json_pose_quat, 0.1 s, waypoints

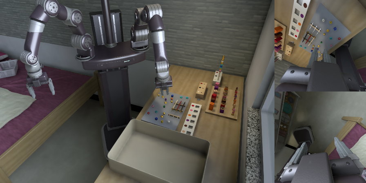R 309 -447 300, 0 0 -100, 0 -100 0, 94. L 397 248 210, -20 19 -96, -29 -95 -13, 20. Base. Camera 1321 -139 951, -79 18 -59, 26 97 -4
{"right": {"position": [0.309, -0.447, 0.300], "rotation": [0.001, -1.000, 0.000, 0.001], "gripper": 0.094}, "left": {"position": [0.397, 0.248, 0.210], "rotation": [0.081, -0.981, 0.137, 0.113], "gripper": 0.020}, "base": [0.000, 0.000, 0.000]}

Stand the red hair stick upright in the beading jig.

{"left": {"position": [0.389, 0.270, 0.188], "rotation": [0.095, -0.973, 0.166, 0.133]}}
